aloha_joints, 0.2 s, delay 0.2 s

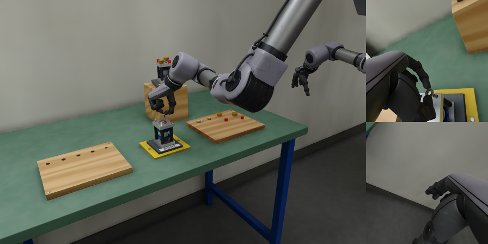R joints 20 0 75 163 55 -172, 612 -203 945, 4 -22 -97, 99 -12 7, 96, tips 15 -12 123, 26 105 124, 5 106 125, -16 106 122, -40 102 103. L joints -2 30 91 2 -64 52, 454 525 971, 0 0 -100, -71 -71 0, 4, tips 15 -32 109, 22 -57 110, 5 -45 62, -12 -42 56, -28 -40 51. Torso joints 644. Base. Camera -519 720 1365, 88 -25 -40, -28 -96 -3
[-0.036, 0.526, 1.594, 0.030, -1.123, 0.915, 0.04, 0.015, -0.032, 0.109, 0.022, -0.057, 0.110, 0.005, -0.045, 0.062, -0.012, -0.042, 0.056, -0.028, -0.040, 0.051, 0.348, 0.000, 1.308, 2.841, 0.968, -3.007, 1.00, 0.015, -0.012, 0.123, 0.026, 0.105, 0.124, 0.005, 0.106, 0.125, -0.016, 0.106, 0.122, -0.040, 0.102, 0.103, 0.644, 0.000, 0.000, 0.000]

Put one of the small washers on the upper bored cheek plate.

[-0.031, 0.509, 1.560, 0.015, -1.093, 0.912, 0.00, 0.016, -0.037, 0.106, 0.022, -0.052, 0.107, 0.005, -0.045, 0.062, -0.012, -0.042, 0.056, -0.027, -0.040, 0.051, 0.348, 0.001, 1.308, 2.841, 0.968, -3.007, 1.00, 0.015, -0.012, 0.123, 0.026, 0.105, 0.124, 0.005, 0.106, 0.125, -0.016, 0.106, 0.122, -0.040, 0.102, 0.103, 0.644, 0.000, 0.000, 0.000]
